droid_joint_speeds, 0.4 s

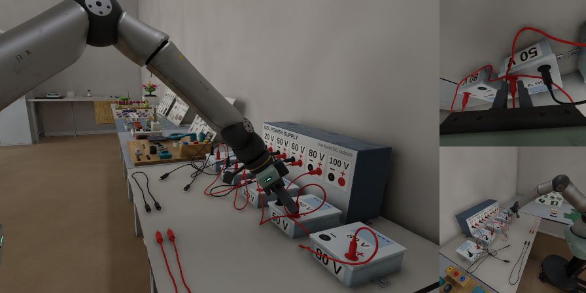R joints -15 49 -27 91 -21 14 60, 718 -123 78, 47 -40 -78, 63 78 -2, 19. Torso joints 502. Base. Camera 236 -508 375, 55 80 -25, 83 -56 3

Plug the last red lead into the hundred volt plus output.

[0.08, -0.28, 0.18, 0.20, 0.13, 0.17, -0.03, 0.83, 0.000, 0.000, 0.000, 0.000]
